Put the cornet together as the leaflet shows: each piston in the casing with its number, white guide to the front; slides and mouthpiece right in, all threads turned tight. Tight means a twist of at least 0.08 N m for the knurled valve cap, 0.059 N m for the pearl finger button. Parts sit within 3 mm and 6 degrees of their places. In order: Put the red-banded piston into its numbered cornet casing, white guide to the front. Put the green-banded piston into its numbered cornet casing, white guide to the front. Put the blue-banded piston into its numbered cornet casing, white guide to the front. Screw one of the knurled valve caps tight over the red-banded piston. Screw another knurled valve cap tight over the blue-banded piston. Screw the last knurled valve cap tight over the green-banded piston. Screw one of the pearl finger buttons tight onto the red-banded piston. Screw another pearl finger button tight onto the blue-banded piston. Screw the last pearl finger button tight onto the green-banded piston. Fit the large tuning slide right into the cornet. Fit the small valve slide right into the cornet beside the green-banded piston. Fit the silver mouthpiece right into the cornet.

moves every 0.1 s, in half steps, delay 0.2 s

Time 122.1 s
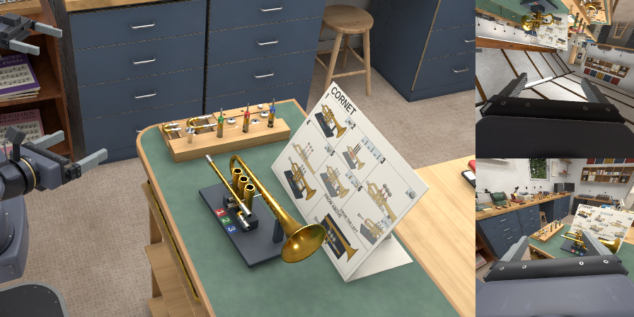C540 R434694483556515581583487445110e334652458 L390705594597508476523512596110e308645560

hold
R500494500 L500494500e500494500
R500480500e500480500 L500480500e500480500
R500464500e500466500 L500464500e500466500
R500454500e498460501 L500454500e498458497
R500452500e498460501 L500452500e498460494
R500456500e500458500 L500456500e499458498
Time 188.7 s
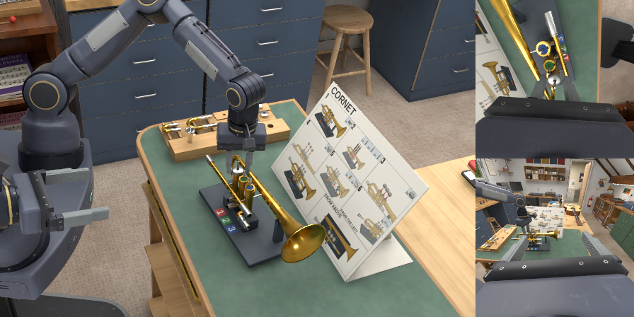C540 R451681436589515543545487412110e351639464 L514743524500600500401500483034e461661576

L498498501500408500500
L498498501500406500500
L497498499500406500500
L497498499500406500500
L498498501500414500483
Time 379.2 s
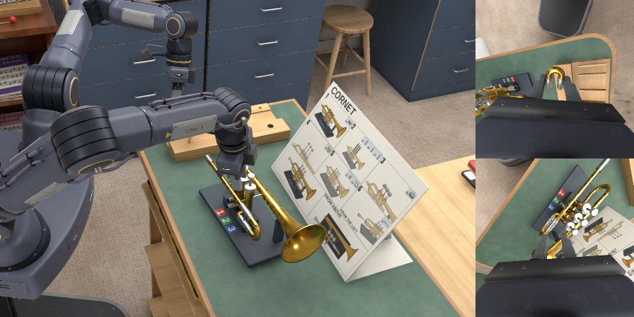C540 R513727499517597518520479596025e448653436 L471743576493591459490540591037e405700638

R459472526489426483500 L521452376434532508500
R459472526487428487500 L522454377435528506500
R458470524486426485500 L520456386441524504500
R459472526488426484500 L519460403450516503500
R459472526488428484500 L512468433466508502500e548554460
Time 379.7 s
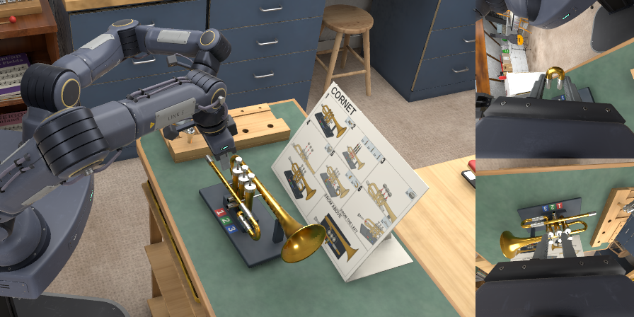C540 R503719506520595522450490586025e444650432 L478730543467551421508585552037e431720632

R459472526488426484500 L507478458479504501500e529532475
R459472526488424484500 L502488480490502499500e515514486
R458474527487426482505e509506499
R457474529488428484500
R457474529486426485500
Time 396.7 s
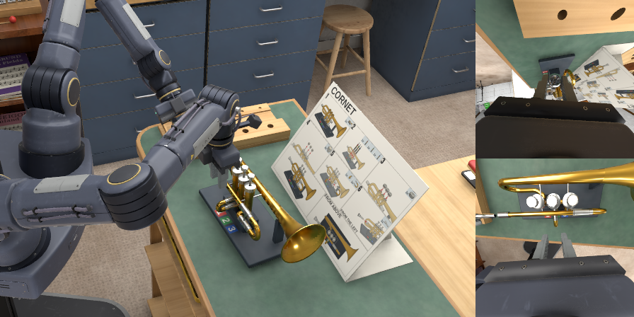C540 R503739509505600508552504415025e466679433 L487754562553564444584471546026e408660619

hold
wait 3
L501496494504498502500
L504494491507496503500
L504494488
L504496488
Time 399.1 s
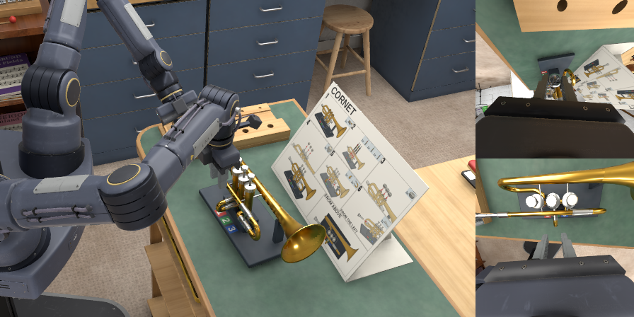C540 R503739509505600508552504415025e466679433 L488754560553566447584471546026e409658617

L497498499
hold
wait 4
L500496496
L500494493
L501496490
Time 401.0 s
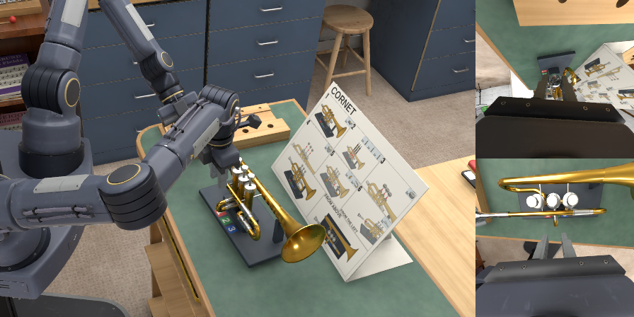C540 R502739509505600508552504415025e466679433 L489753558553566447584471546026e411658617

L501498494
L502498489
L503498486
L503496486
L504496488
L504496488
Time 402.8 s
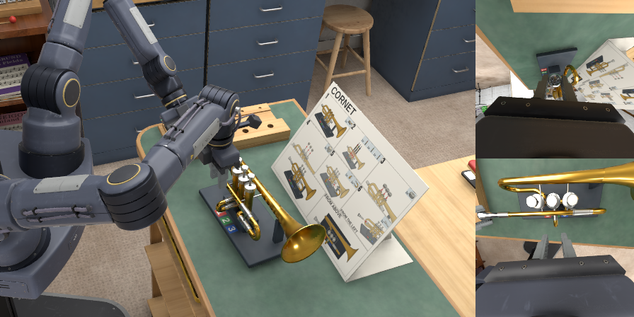C540 R503739509505600508552504415025e466679433 L491753554552566447584471546026e415660618

hold
hold
hold
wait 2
L484478512
L470456528503500501500
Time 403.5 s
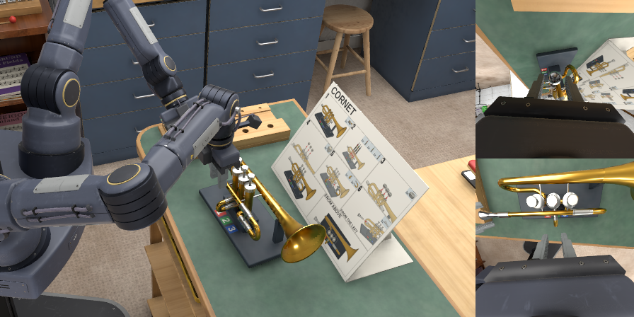C540 R503739509505600508552504415025e466679433 L491753553552566447584471546042e415660618

L462442538509496504500
L467436542516494507500
L483426541525490513500
L500414538534486516500
L511414529534486516500e467454365
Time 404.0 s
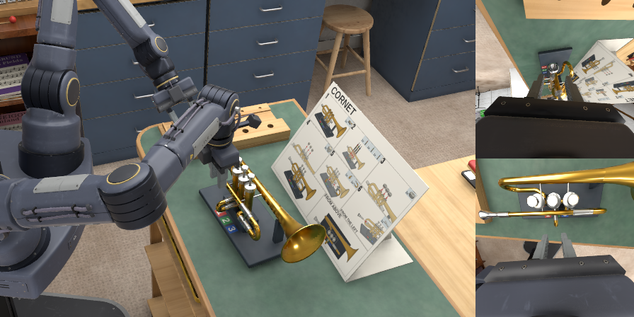C540 R502739509505600508552504415025e466679433 L485742561552571452583470546042e403641599

L516420525530488514500e480474394
L515440519521492511500
L509460511511496507500
L502480506507498503500
hold
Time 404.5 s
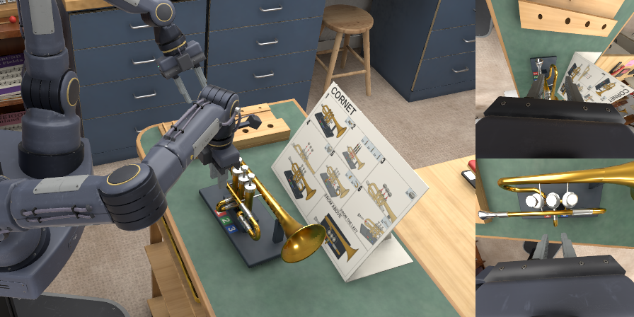C540 R503739509505600508552504415025e466679433 L487721569544587479583469547042e396629565

hold
hold
hold
hold
hold
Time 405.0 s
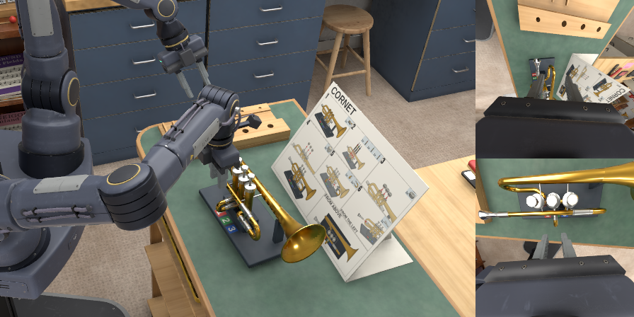C540 R502739509505600508552504415025e466679433 L488719570543588482583469547042e396629563

hold
hold
hold
hold
hold
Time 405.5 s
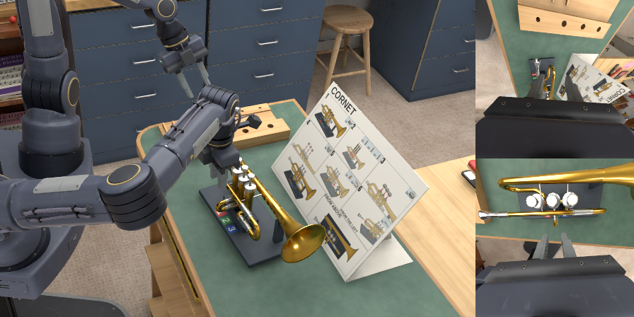C540 R502739509505600508552504415025e466679433 L488719570543588482583469547042e396629563

done
